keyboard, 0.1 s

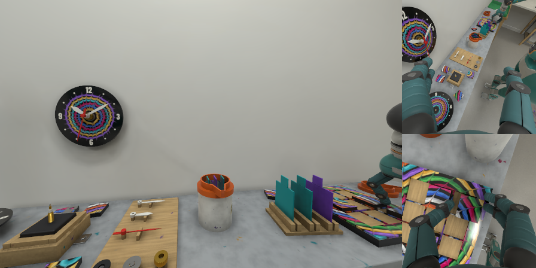R 508 194 315, 35 91 21, 47 3 -88, 55, tips 0 -36 146, 12 35 147, -12 35 147. L -359 -110 173, 72 58 38, 51 -8 -85, 126, tips 0 75 145, 12 -74 147, -12 -74 147. Base. Camera 240, 0 5 100, 100 0 0

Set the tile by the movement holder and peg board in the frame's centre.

R> a2 w4 x1
